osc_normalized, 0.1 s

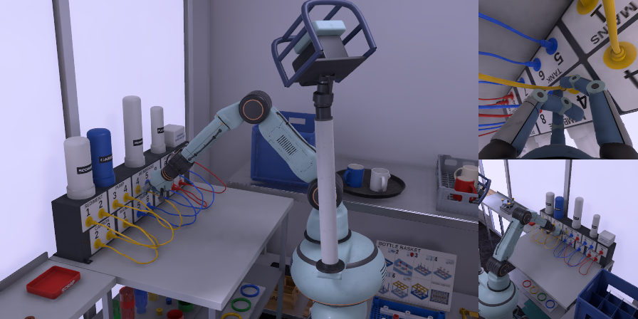R 674 27 135, 71 -20 -67, 70 20 68, 19, tips 0 28 102, 11 5 143, -11 5 143. Base. Camera -283 1545 889, 33 -88 -33, -93 -36 2

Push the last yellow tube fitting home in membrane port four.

[0.000, 0.000, 0.000, 0.000, 0.000, 0.000, 0.98, 0.000, 0.000, 0.000, -0.017, -0.006, -0.015, 0.015, -0.007, -0.015, 0.000, 0.000, 0.000]
